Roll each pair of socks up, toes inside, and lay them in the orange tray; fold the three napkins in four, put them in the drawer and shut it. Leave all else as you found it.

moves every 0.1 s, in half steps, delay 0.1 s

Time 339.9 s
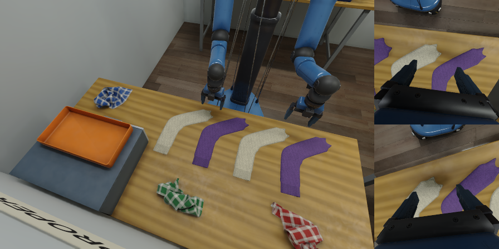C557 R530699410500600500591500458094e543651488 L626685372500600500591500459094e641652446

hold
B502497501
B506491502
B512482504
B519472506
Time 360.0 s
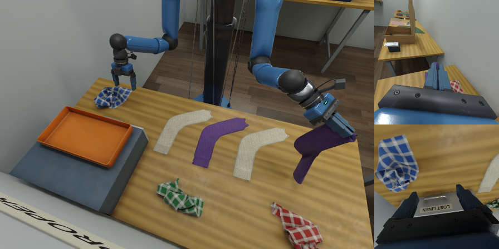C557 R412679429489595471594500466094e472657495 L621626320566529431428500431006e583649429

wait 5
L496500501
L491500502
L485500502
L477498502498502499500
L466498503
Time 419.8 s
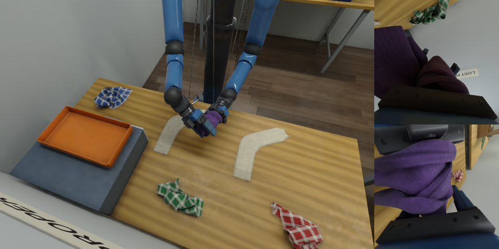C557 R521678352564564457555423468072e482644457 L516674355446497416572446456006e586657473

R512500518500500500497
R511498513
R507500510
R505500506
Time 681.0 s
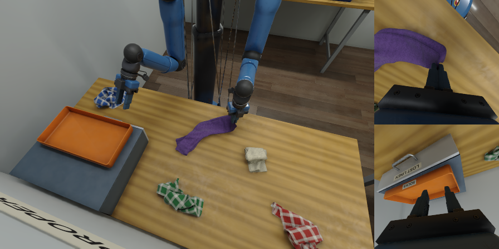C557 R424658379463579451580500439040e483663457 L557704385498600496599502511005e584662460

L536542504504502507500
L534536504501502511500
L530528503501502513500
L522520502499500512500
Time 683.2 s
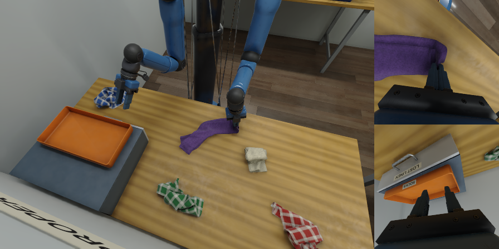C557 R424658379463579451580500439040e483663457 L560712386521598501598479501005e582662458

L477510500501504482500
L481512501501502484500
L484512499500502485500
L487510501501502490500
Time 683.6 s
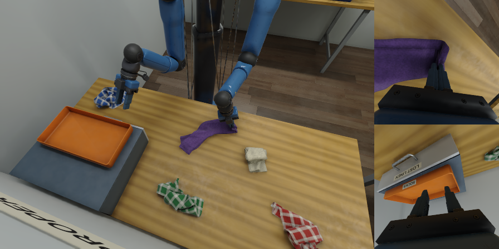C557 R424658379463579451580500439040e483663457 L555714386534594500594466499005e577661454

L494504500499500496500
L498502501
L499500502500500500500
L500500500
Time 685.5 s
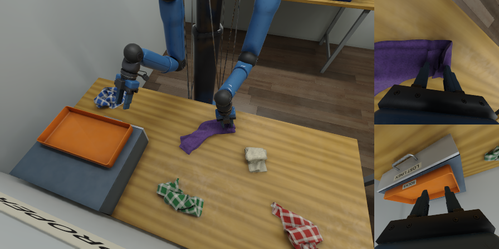C557 R424658379463579451580500439040e483663457 L549714386521598500598479499042e577661455

L485498502500500515503
L484496499501500513500
L484494499501500511500
L490486499501500511500
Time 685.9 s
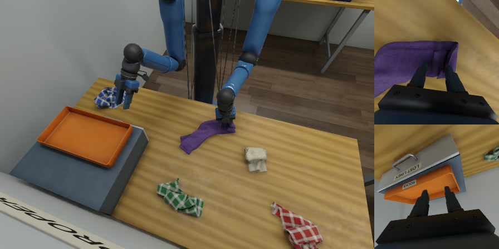C557 R424658380463579451580500439040e483663457 L546714386511599500599489499046e578661455

L498480499501500513500
L510476501501500513500
L522474502500500515500
L535480502500500515500
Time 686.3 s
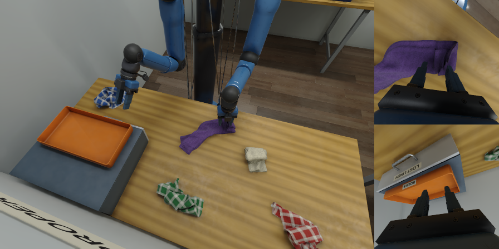C557 R424658379463579451580500439040e483663457 L547709386502600500600498499046e580661456

L544488500500500515500
L542496500501500513500
L538500498499500510500
L527500499500500508500
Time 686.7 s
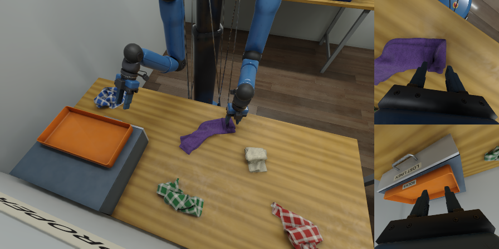C557 R424658380463579451580500439040e483663457 L555707386491600500600509499046e584662460

L516500501
hold
L502500499500500500500
hold
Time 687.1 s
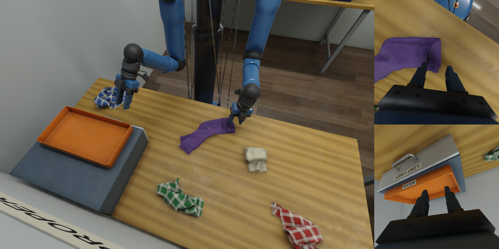C557 R424658380463579451580500439040e483663457 L558707386488599500599512499046e585662462

hold
L496502505500496500500
L491506510500494500500
L488514513500492500500
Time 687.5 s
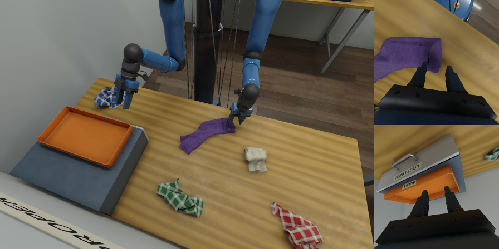C557 R424658379463579451580500439040e483663457 L558707386488599500599512501046e585662462

L487520515500490500503
L487526515500490500500
L491528510499494502500
L497528503
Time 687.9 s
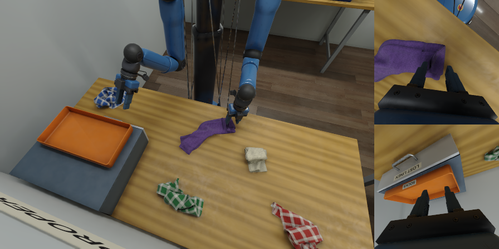C557 R424658380463579451580500439040e483663457 L555712389488599499599512507049e586663465

L499524502500498500500
L500516500
L500510500
hold
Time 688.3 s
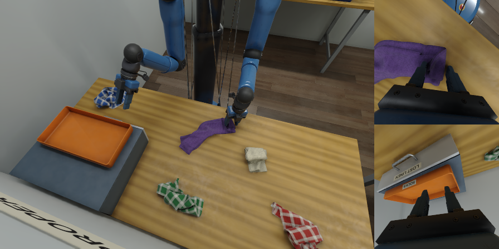C557 R424658379463579451580500439040e483663457 L555717389488599499599512508049e586663466

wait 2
L500500500
L500506500
L500510500
L500512500
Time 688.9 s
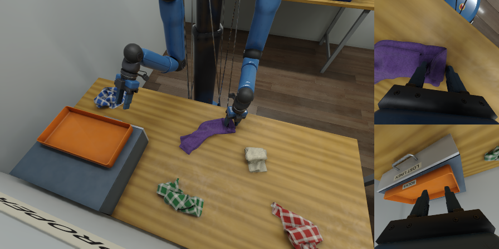C557 R424658379463579451580500439040e483663457 L555718389488599499599512508049e586663466

L500512500
L500510500
L500510500500500500494
L498506501
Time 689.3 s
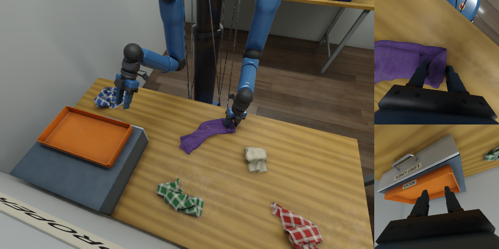C557 R424658380463579451580500439040e483663457 L555719389488599499599512508049e586663466

L496504501499500502494
L494504500
L494504500499500502494
L492504500
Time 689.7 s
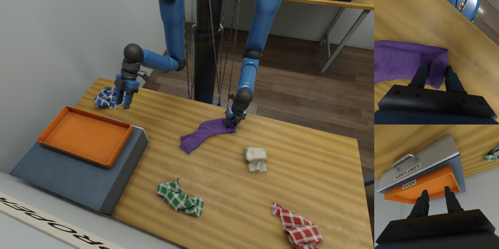C557 R424658379463579451580500439040e483663457 L555719389489599499599512508044e586663466

L492502500501500502494
L492502500
L494502500500500500494
L494504500
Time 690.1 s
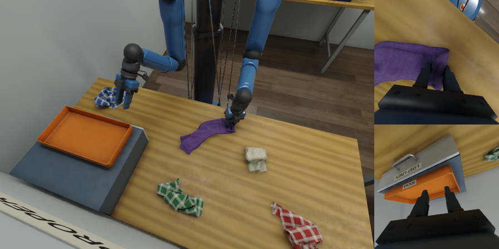C557 R424658380463579451580500439040e483663457 L553719389488599499599512508033e586663465

L496504501500500500494
L494504500
L496504499501500498494
L496504499
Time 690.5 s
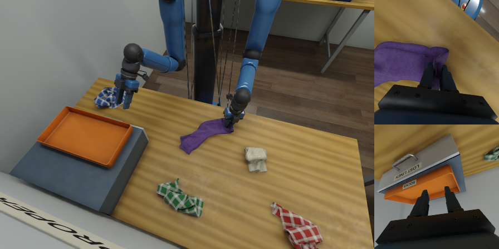C557 R424658380463579451580500439040e483663457 L552719389487599499599513508021e585663465

L496506501502500501494
L494504500
L496506501501500498496
L496506501
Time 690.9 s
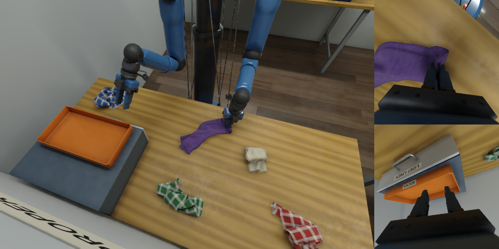C557 R424658380463579451580500439040e483663457 L551719389487599499599513508011e585663465

L499504502500500500497
hold
hold
hold
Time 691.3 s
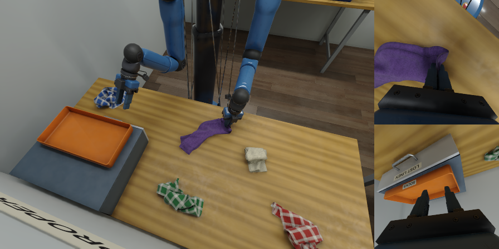C557 R424658380463579451580500439040e483663457 L550719389487599498599513508008e585663465

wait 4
L500498500501500496500
L499496502502500492500
L499490502503500488500
L498480501502500484500
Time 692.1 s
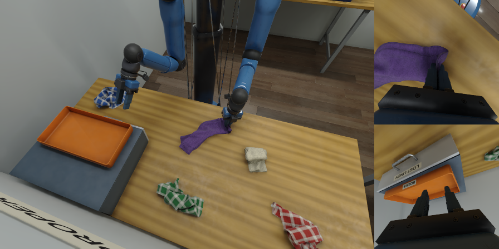C557 R424658380463579451580500439040e483663457 L550718389491600499599509508008e585663464

L496476501502500480500
L492474500503502476500
L487478501504502472500
L484484499502502471500
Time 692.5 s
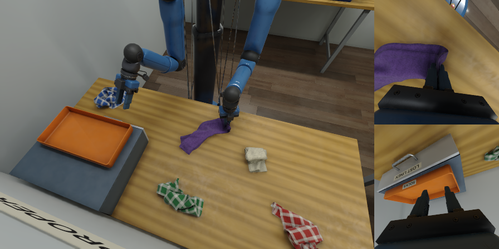C557 R424658380463579451580500439040e483663457 L549713389508600501599492507008e582662460

L479490500501502473500
L477496500503502474500
L477504500503502476497
L477510500500504477500
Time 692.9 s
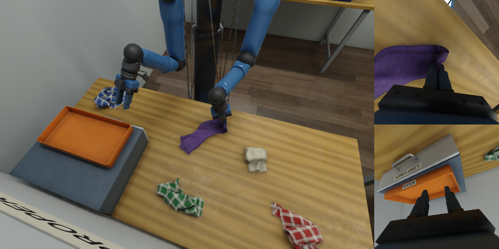C557 R424658379463579451580500439040e483663457 L544712389528596502596472505008e575660454

L480514498500504479500
L484514499501502484500
L490510499501502490500
L494506500500502494500
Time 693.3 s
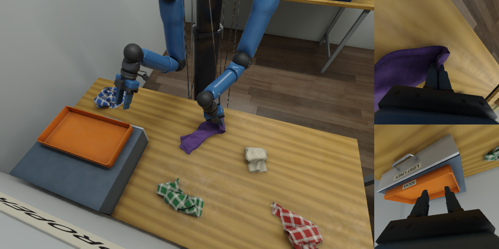C557 R424658379463579451580500439040e483663457 L540714389541591502591459503007e568658449

hold
hold
hold
hold
hold
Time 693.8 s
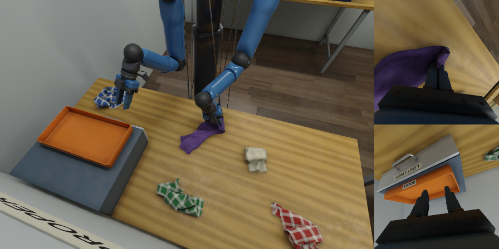C557 R424658380463579451580500439040e483663457 L540715389543590502590457503007e567657448

hold
hold
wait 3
L498498499501500502504
L496496499501500504500
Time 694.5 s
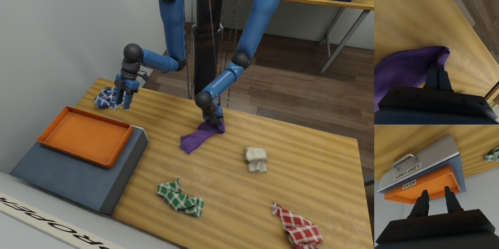C557 R424658379463579451580500439040e483663457 L540715389542591502591458503007e567657448

L494494500498500506515
L492494500500500508500
L488494499499500510521
L486496498499500512500
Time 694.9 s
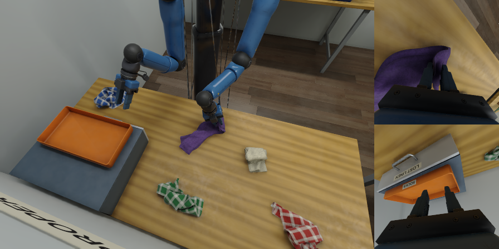C557 R424658379463579451580500439040e483663457 L538714389537593502593463503029e568658449

L485496500499500512511
L484498499500500515500
L482498499500500515509
L484500499500500515500
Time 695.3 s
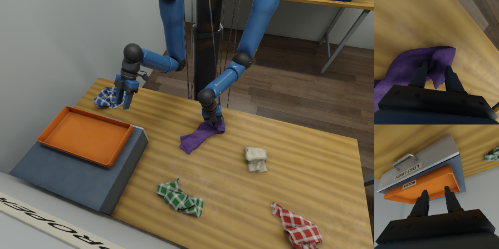C557 R424658379463579451580500439040e483663457 L534713388528596501596472503050e569658450

L483500501500500515503
L483498501501500513500
L482498499499500512500
L484494499499500512500
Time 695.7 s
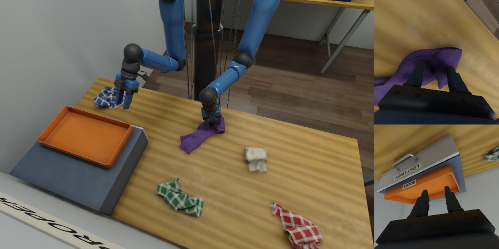C557 R424658379463579451580500439040e483663457 L531713388518598501598482503055e570658450

L487490501501500513500
L494482500500500515500
L502474499499500516495
L515472500499500516500
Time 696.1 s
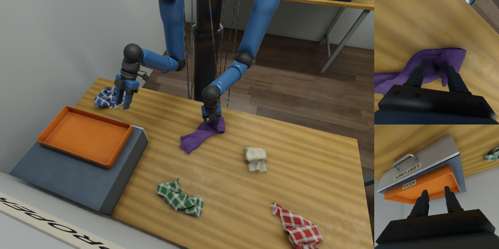C557 R424658379463579451580500439040e483663457 L528710388507600500600493503055e572659451

L527474501499500516494
L537482502499502516500
L543492502499500516495
L543498502500500515500
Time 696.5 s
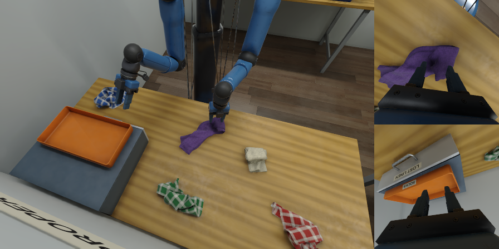C557 R424658379463579451580500439040e483663457 L535705389494600500600506502048e577661455

L537500502501500511500
L527500501500500508500
L516500501
L506500500499500502500
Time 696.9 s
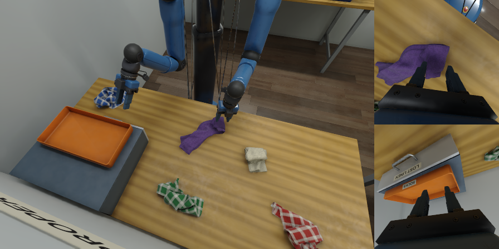C557 R424658379463579451580500439040e483663457 L542705389486599500599514502048e582662460

L502500501
hold
hold
L499502502499502502500
L499504502501504504500
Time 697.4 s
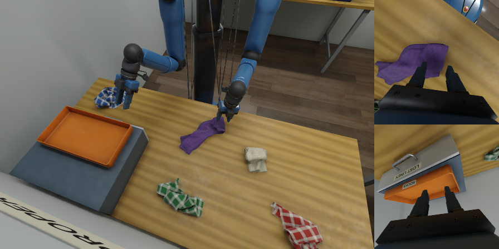C557 R424658379463579451580500439040e483663457 L542705389485599500599515502048e583662461

L499510502500506506500
L499514502500508506500
L499518502500508506500
L499522502
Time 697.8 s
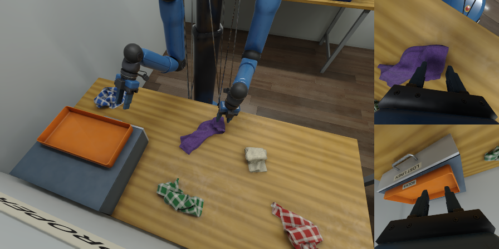C557 R424658379463579451580500439040e483663457 L542708389481598501598519497048e584662462

L499526502499502502500
L500524500
L500522500
L500518500
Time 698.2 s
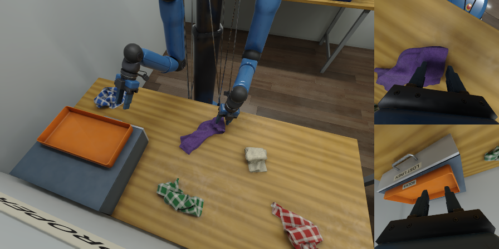C557 R424658380463579451580500439040e483663457 L542713390480598501598520495048e584662463

L500514500
L502508501
hold
L500500500
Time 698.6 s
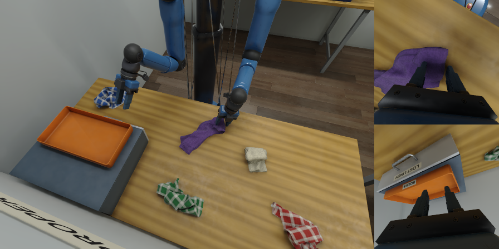C557 R424658379463579451580500439040e483663457 L542716390480598501598520496048e584663463

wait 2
L500500500
L500504500
L500508500
L500506500
L500504500
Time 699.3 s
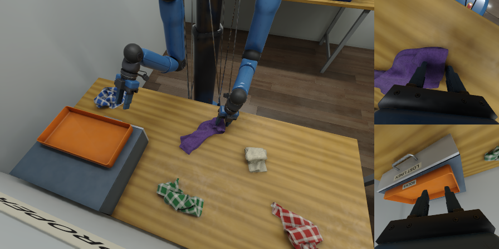C557 R424658379463579451580500439040e483663457 L542717389480598501598520496048e584663463

hold
L499500502500500500496
L498500501
L496502501500500500494
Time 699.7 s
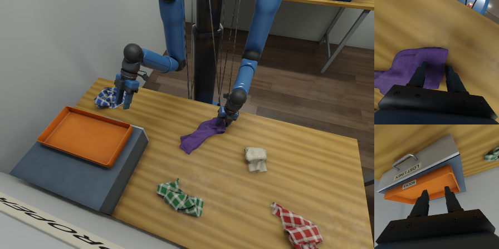C557 R424658379463579451580500439040e483663457 L542717389480598501598520496048e584663463

L496502501
L496500501500500500494
L496500501
L496502501500500500494
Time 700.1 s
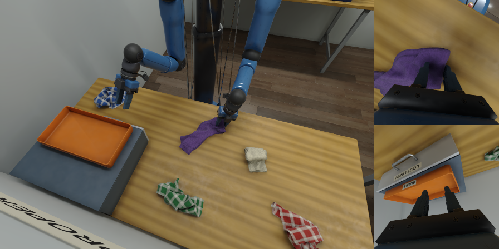C557 R424658380463579451580500439040e483663457 L541718390479598501598521496036e584663463

L494504500
L494502500500500500495
L496502501
L496504501500500500495
